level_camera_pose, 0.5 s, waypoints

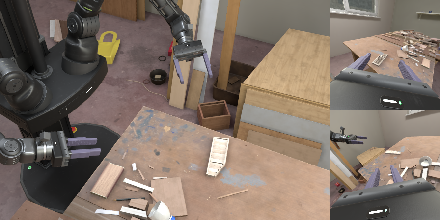R -264 1034 830, 87 35 33, 35 1 -94, 37. L 83 1007 1128, 20 29 -94, -98 11 -18, 97. Camera 1197, -2 72 69, 100 3 0
R434759457587535533535501406037 L521752532520529406402511482097

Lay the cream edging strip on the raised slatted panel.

R449777455584552486482503402036 L537771502511548413401505491097
